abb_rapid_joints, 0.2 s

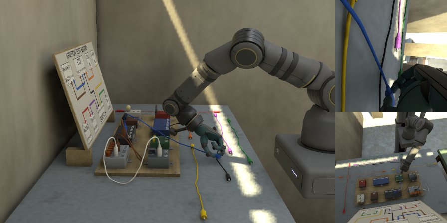R joints -4 58 -33 87 19 93 102, 354 -93 22, -24 61 -76, -89 -45 -7, 1, tips 15 31 90, 15 52 91, 5 37 54. Torso joints 521. Base. Camera 500 1036 470, 1 -97 -26, -100 -1 1
MoveAbsJ [-4.5,58.4,-32.6,86.9,19.0,92.7,102.4], vmax, fine, tool0;
g_MoveTo 1.0;
Set_thumb [15.4,30.7,90.2];
Set_index [15.1,52.0,90.8];
Set_middle [5.2,36.6,53.6];
Set_torso [521.1];
Set_base [0.0,0.0,0.0];

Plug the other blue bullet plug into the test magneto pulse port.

MoveAbsJ [-4.5,58.3,-32.7,86.7,18.8,93.1,102.4], vmax, fine, tool0;
g_MoveTo 0.5;
Set_thumb [17.1,44.8,81.8];
Set_index [17.9,38.0,82.8];
Set_middle [5.2,37.4,53.1];
Set_base [0.0,0.1,0.0];
